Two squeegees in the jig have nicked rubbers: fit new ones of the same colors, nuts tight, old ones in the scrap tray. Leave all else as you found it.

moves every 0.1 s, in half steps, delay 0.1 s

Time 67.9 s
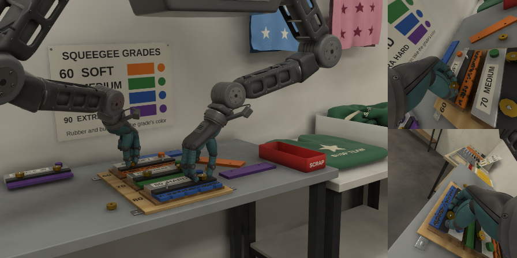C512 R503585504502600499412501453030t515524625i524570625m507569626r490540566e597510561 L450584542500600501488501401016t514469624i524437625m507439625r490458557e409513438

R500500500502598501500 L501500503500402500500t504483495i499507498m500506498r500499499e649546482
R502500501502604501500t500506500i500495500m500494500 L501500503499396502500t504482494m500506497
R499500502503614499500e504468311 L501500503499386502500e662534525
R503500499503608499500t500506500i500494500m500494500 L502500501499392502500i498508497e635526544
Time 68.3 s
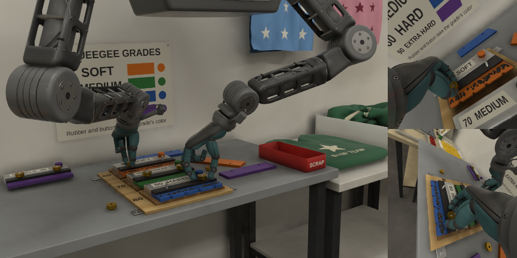C512 R503585504501600499402501518027t515526625i524568626m507568626r490540566e608506530 L450584542501600501553500415016t515469624i524437625m506439625r490457556e437522433

R499498502504588500500t500501499i500499499m500499499 L501500503499412502500e576518553
Rt500505498i499498499m499496498r500500499 L501500503499456502500t502491498i499505499m500504499e513512536
R497500501503494499500t501512496i499495498m499492496r500500497 L501498503499508502500t499500500i501500500m500500501
R497500501500442500500t502517495i499491498m499491497 L499500502500558500500t500502500i501498500m500498500
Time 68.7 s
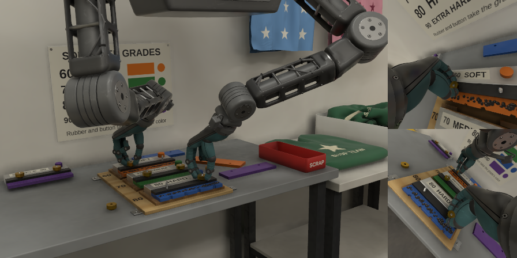C512 R503585504500600499428501569020t515530624i524565625m506565626r490540566e604502504 L450584541500600501591500459016t515469624i523436625m506438625r490457555e454526441

R497500501500404500500i499492498m500492497r500500497e529524634 L501500503500594500500t500504500i500496500m500496500e376478465
R497500501500390500500t501516495m500492497r500500497 L499502502500610500500t500506500i500494500m500493500r500501503
R498500503500392500500t500516495r500500497 L499500502500608500500i500497500m500494500r500502506
R499500502497398501500r500500497 L500500500500602500500r500503507
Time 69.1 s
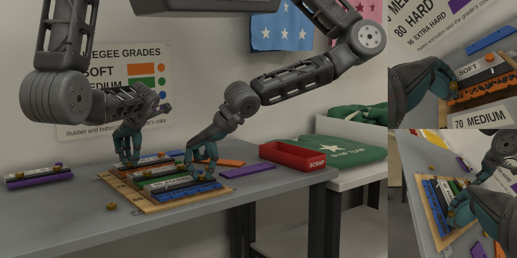C512 R503585504501600500405501531016t517532624i524563625m506563625r490540563e608506526 L450584542499600501565501424023t515472624i524433625m506435625r490457556e434522435

R497500501497402501500t499516495r500501497 L500500500501598498500i499500500m500499500r500501506e364448528
R497500501497404501500 L499500502499596497500r500500504
R498500499498406499500 L498500499498594499500r500500503
R498500499498406499500r500501498 L500500500498594499500
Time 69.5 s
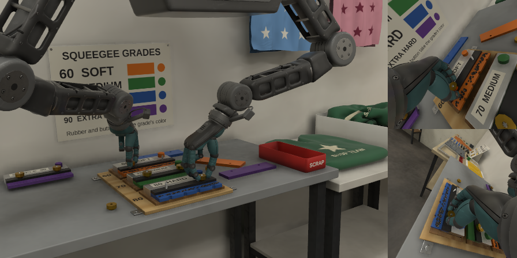C512 R503585504500600500410500456016t516532624i524562625m505563625r490541558e600510558 L451584542499600501492501400031t515476624i524430625m506430625r490460564e407512439

R498500499498406499500 L498500499499592497500
R498498499498408499500 L496500502499590497500
R498500499498412499500t498516495r500501499 L497500501498586499500
R499500497498414499500 L499500502500586500500t500496500i500503500m500504500
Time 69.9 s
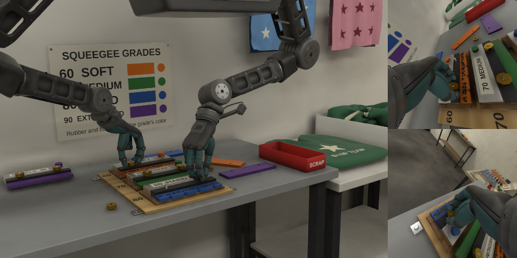C512 R503585505500600501454501411016t516532624i524562625m505563625r490542556e580511579 L451584542499600501434501425031t515476624i523430625m506430625r490460566e389500455

R499500497498408499500 L500500500498592499500t500495500i500505500m500505500
R499500497498402499500 L500500500498598499500t500495500m500505500
R499498497499404497500 L502498501498596499500t500495500i500505500m500505500e509494585
R499498497501418498500 L504498500498582499500t500499500i500501500m500501500
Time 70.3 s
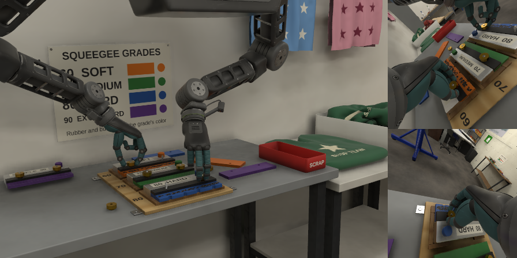C512 R503585505500600500515500401016t515532624i524562625m505563625r490543556e558510587 L450584542499600501403500477022t515471624i523434626m506435625r490460566e383494473

R499500497501442498500 L503498499498558499500t500495498i500503499m500502498r500500499
R499500497500470500500 L501500498498530499500t501489496i499505498m500505497r500500497
L501500498t500493498i500503499m500503499
Lt500492498m500503499r500500497
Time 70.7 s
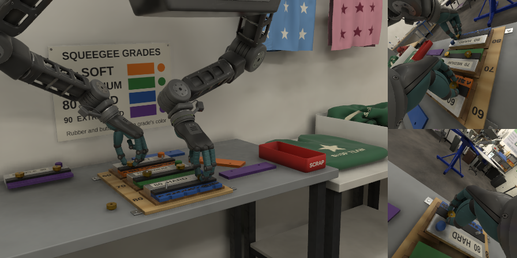C512 R503585505500600500554500416016t515532624i524562625m505563625r490543556e543510587 L451584542500600501402500519018t516469624i523437625m506436625r490460565e386494483

Lt499491498i500504499m500504499r500500497
Lt499490497i499504499
Lt499488497i499505499m500506498r500500497
hold
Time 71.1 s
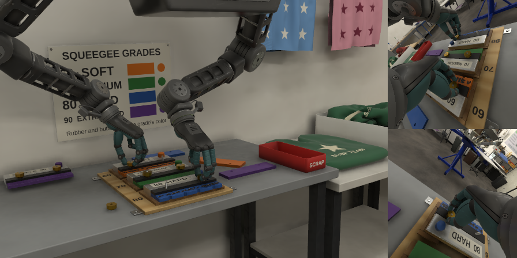C512 R503585505500600500555500416016t515532624i524562625m505563625r490543556e543510587 L451584542500600501402500520017t516469624i524437625m506437625r490460561e386494483

L503500499r500499497
hold
hold
R501500498500524500500t499509498i499496499m501496499 L503500499500476500500t499487496i499505498r500499499
